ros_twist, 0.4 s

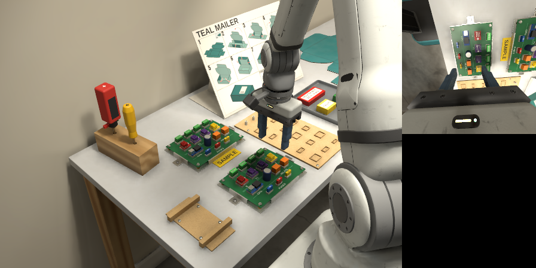R 398 -236 135, 0 -1 -100, 100 0 0, 58. Base. Camera -37 409 715, 59 -55 -59, -70 -71 -4

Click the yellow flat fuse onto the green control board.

twist: {linear: {x: 0.002, y: 0.001, z: 0.012}, angular: {x: 0.00, y: 0.00, z: 0.00}}
gripper: {position: 0.060}
cmd_vel: {linear: {x: 0.000, y: 0.000}, angular: {z: 0.000}}
